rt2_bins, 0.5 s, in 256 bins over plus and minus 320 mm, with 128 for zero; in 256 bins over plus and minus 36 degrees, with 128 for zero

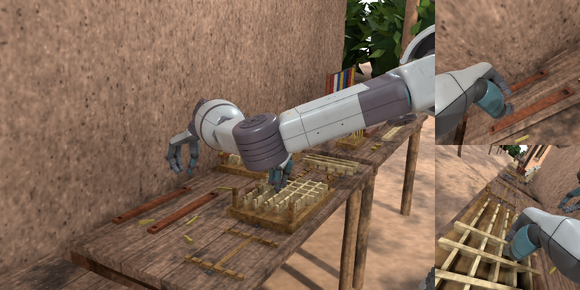R 598 -65 64, -1 5 -100, 13 99 5, 0, tips 21 44 153, 25 70 155, 9 56 78. L 849 196 172, 1 0 -100, -100 -2 -1, 22, tips 21 -37 153, 30 -79 155, 6 -79 154. Base. Camera -139 1441 754, 54 -79 -30, -83 -56 0

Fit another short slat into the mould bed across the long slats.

0 128 128 128 128 128 128 236 128 125 128 127 132 128 128 127 131 128 128 128 128 128 128 207 128 128 128 128 128 128 128 128 128 128 128 128
